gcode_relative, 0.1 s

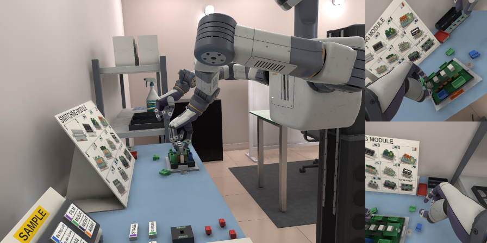R 515 -298 164, 13 49 -86, 97 -26 0, 10, tips 15 29 124, 15 65 126, 6 44 75, -10 40 66, -22 39 60. L 467 -104 88, 0 1 -100, -99 12 0, 12, tips 15 -29 124, 15 -67 126, 6 -44 74, -10 -41 66, -22 -39 59. Base. Camera 560 860 351, -11 -98 -18, -99 12 -6

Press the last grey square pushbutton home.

T2 G91 G1 X-0.4 Y0.6 Z-1.4 A0.0 B0.0 C0.0 S12.3
